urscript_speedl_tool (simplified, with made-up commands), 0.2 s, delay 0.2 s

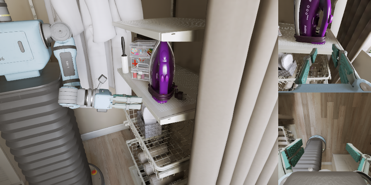R -582 322 176, 0 100 0, -93 0 -36, 120. L -32 310 535, 94 25 23, 27 -15 -95, 45. Camera 348, -2 46 89, 100 5 0

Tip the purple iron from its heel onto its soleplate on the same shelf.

right: speedl(in_tool([0.000, 0.000, 0.000, 0.00, 0.00, 0.00]), a=5)
right: rq_move(0)
left: speedl(in_tool([0.038, -0.059, 0.039, -0.36, 0.35, 0.53]), a=5)
left: rq_move(159)
